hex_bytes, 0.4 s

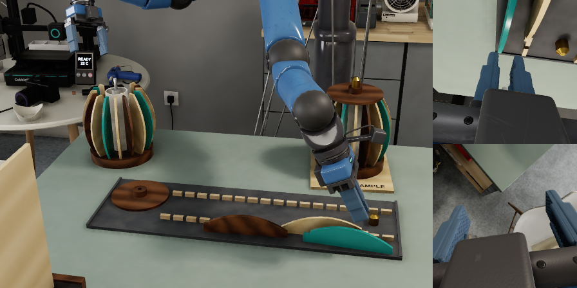R -377 521 1727, 14 85 -51, -66 -31 -69, 94. L 261 642 1019, 42 90 -13, 28 1 96, 17. Base. Camera 1593, -1 43 90, 100 2 0

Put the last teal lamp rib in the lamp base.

8008008008008008000008387E28AA7D87F181CD1D800800800
